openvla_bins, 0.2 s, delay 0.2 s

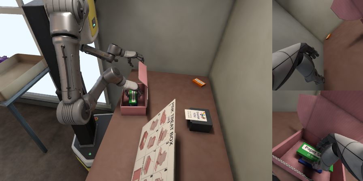R -22 31 1043, 2 68 74, 100 -4 1, 42, tips 14 21 134, 25 79 136, 7 80 135, -11 79 131. L 10 -219 1299, 42 56 71, -91 28 32, 77, tips 11 -4 134, 25 -98 136, 7 -98 135, -11 -98 132. Base. Camera 1551, -1 -76 -65

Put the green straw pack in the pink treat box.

128 132 132 128 128 128 69 129 120 130 129 132 129 128 130 128 128 129 129 128 128 128 128 128 128 190 128 128 128 128 128 128 128 128 128 128 128 128 128 128 128
